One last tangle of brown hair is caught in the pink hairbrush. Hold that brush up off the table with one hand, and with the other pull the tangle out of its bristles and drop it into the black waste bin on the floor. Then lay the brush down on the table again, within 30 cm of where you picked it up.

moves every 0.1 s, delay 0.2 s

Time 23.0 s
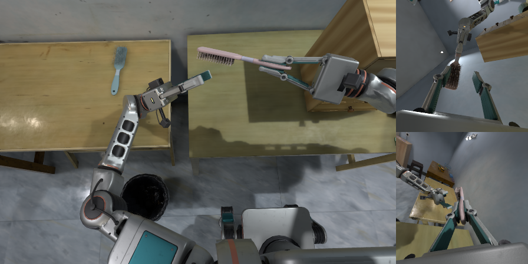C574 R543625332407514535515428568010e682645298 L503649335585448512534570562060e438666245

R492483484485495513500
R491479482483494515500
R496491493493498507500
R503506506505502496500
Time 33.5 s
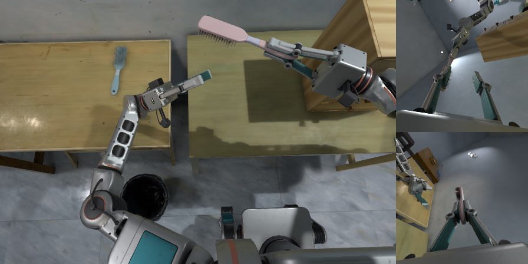C574 R543613333407496537510401514010e683642298 L503649335585448512534570562060e438666245

R501471504504501511500
R501464503505501514500
R501499499500500501500
R500535496495499487500
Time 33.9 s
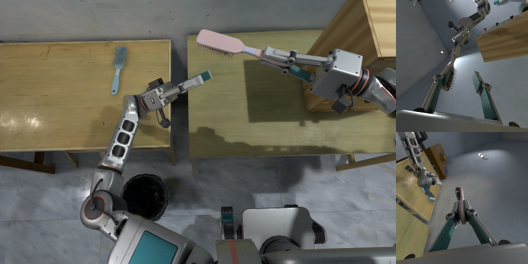C574 R543617333407502536501400509010e685638297 L503649335585448512534571562060e438666245

R500530498495499489500
R499500501500500500500
R501471504504501511500
R502464503505502514500
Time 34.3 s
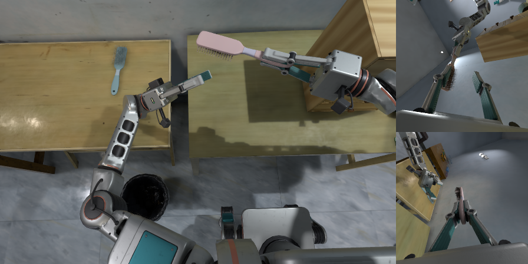C574 R543620332407506535498401511010e685636297 L503649335585448512534570562060e438666245

R501499499500500501500e502498499
R500535496495499486500e508467496
R500530498496499488500e508470497
R500501501500500500500e500497500
